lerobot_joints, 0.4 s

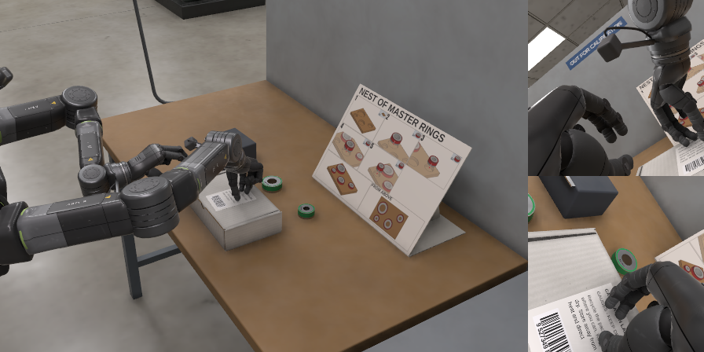R joints 113 29 -106 72 99 -47 7, 675 -116 80, 1 0 -100, 82 57 1, 23, tips 15 29 124, 24 69 126, 6 64 125, -10 40 66, -21 40 59. L joints 98 14 -104 117 -11 -102 101, 551 -37 145, 85 -4 -53, -53 4 -85, 21, tips 15 -29 124, 24 -65 125, 6 -65 125, -10 -40 66, -21 -40 59. Torso joints 172. Base. Camera 63 -1312 981, 42 73 -54, 87 -50 0
{"right_j1.pos": 113.2, "right_j2.pos": 29.3, "right_j3.pos": -106.2, "right_j4.pos": 71.7, "right_j5.pos": 98.8, "right_j6.pos": -47.1, "right_j7.pos": 7.4, "right_grip.pos": 24, "right_thumb_x.pos": 15.0, "right_thumb_y.pos": 29.0, "right_thumb_z.pos": 124.4, "right_index_x.pos": 24.3, "right_index_y.pos": 68.9, "right_index_z.pos": 125.6, "right_middle_x.pos": 5.9, "right_middle_y.pos": 64.4, "right_middle_z.pos": 125.2, "right_ring_x.pos": -9.6, "right_ring_y.pos": 39.9, "right_ring_z.pos": 66.2, "right_little_x.pos": -21.2, "right_little_y.pos": 39.6, "right_little_z.pos": 59.1, "left_j1.pos": 98.3, "left_j2.pos": 13.5, "left_j3.pos": -103.9, "left_j4.pos": 117.1, "left_j5.pos": -11.3, "left_j6.pos": -102.3, "left_j7.pos": 100.5, "left_grip.pos": 22, "left_thumb_x.pos": 15.1, "left_thumb_y.pos": -29.2, "left_thumb_z.pos": 124.4, "left_index_x.pos": 23.8, "left_index_y.pos": -65.1, "left_index_z.pos": 125.2, "left_middle_x.pos": 6.1, "left_middle_y.pos": -64.8, "left_middle_z.pos": 125.0, "left_ring_x.pos": -10.3, "left_ring_y.pos": -40.2, "left_ring_z.pos": 66.2, "left_little_x.pos": -21.4, "left_little_y.pos": -39.6, "left_little_z.pos": 59.2, "t1.pos": 171.7, "forward.pos": 0.0, "left.pos": 0.0, "turn_left.pos": 0.0}

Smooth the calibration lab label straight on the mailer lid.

{"right_j1.pos": 117.0, "right_j2.pos": 35.4, "right_j3.pos": -109.6, "right_j4.pos": 87.2, "right_j5.pos": 92.5, "right_j6.pos": -45.6, "right_j7.pos": 19.0, "right_grip.pos": 22, "right_thumb_x.pos": 15.0, "right_thumb_y.pos": 29.0, "right_thumb_z.pos": 124.4, "right_index_x.pos": 24.3, "right_index_y.pos": 66.3, "right_index_z.pos": 125.6, "right_middle_x.pos": 5.9, "right_middle_y.pos": 64.5, "right_middle_z.pos": 125.3, "right_ring_x.pos": -9.6, "right_ring_y.pos": 40.0, "right_ring_z.pos": 65.9, "right_little_x.pos": -21.1, "right_little_y.pos": 39.6, "right_little_z.pos": 59.5, "left_j1.pos": 104.6, "left_j2.pos": 32.0, "left_j3.pos": -101.9, "left_j4.pos": 130.7, "left_j5.pos": -7.8, "left_j6.pos": -96.4, "left_j7.pos": 98.7, "left_grip.pos": 22, "left_thumb_x.pos": 15.3, "left_thumb_y.pos": -29.5, "left_thumb_z.pos": 124.4, "left_index_x.pos": 23.7, "left_index_y.pos": -65.1, "left_index_z.pos": 125.2, "left_middle_x.pos": 6.0, "left_middle_y.pos": -64.8, "left_middle_z.pos": 124.9, "left_ring_x.pos": -10.3, "left_ring_y.pos": -40.2, "left_ring_z.pos": 66.3, "left_little_x.pos": -21.9, "left_little_y.pos": -39.7, "left_little_z.pos": 58.8, "t1.pos": 171.5, "forward.pos": -0.1, "left.pos": -0.1, "turn_left.pos": 0.0}
